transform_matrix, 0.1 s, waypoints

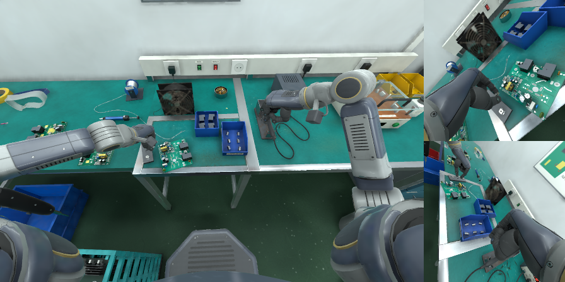R 476 -203 193, 8 11 -99, 64 76 14, 0, tips 21 44 80, 17 46 124, 6 43 74, -10 40 66, -22 39 60. L 480 220 59, 0 0 -100, -98 21 0, 0, tips 15 -36 125, 16 -58 126, 7 -45 64, -10 -41 58, -22 -41 52. Base. Head -2 54. Camera 106 -3 604, 58 -2 -81, -4 -100 0
right matrix: -0.766 0.637 0.085 0.476 0.642 0.759 0.105 -0.203 0.003 0.135 -0.991 0.193; gripper: 0.000; thumb: 0.021 0.044 0.080; index: 0.017 0.046 0.124; middle: 0.006 0.043 0.074; ring: -0.010 0.040 0.066; little: -0.022 0.039 0.060
left matrix: -0.211 -0.977 0.001 0.480 -0.977 0.211 0.001 0.220 -0.001 -0.001 -1.000 0.059; gripper: 0.000; thumb: 0.015 -0.036 0.125; index: 0.016 -0.058 0.126; middle: 0.007 -0.045 0.064; ring: -0.010 -0.041 0.058; little: -0.022 -0.041 0.052
base: 0.000 0.000 0.000
head: -0.041 0.948

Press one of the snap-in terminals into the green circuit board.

right matrix: -0.768 0.634 0.085 0.476 0.640 0.761 0.106 -0.203 0.003 0.135 -0.991 0.192; thumb: 0.021 0.044 0.081; index: 0.017 0.048 0.124; middle: 0.006 0.044 0.075; ring: -0.010 0.040 0.067; little: -0.023 0.038 0.060
left matrix: -0.434 -0.901 0.000 0.477 -0.901 0.434 0.001 0.204 -0.001 0.000 -1.000 0.059; thumb: 0.016 -0.047 0.122; index: 0.018 -0.048 0.123; middle: 0.006 -0.045 0.064; little: -0.021 -0.040 0.054
head: -0.035 0.947
